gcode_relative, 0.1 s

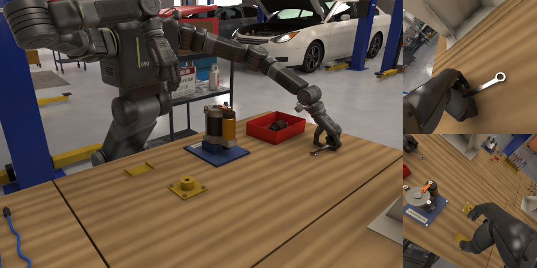R 307 -133 1102, -33 11 -94, 94 -9 -34, 59, tips 15 10 124, 24 84 125, 6 84 125, -10 40 66, -21 39 60. L 648 368 797, 0 0 -100, -100 7 0, 14, tips 18 -26 106, 17 -67 108, 7 -44 74, -10 -41 63, -22 -40 57. Base. Camera 1030 -723 1312, -64 66 -39, 72 69 -2

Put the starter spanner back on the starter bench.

T1 G91 G1 X0.0 Y0.0 Z0.0 A0.0 B0.0 C0.0 S59.8
T2 G91 G1 X0.2 Y-0.1 Z3.2 A0.0 B0.0 C0.0 S13.7
T2 M100 (ring) 0.0 0.0 1.2
